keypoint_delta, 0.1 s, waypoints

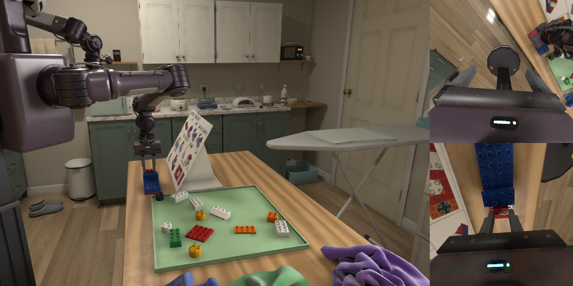R -292 443 1191, 0 100 0, -96 0 -27, 30. L -489 128 1210, 0 100 0, 87 0 -49, 110. Base. Camera 497, 0 27 96, 100 1 0

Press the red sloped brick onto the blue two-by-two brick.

R503500500491501497509501502 L500500500 B500500500
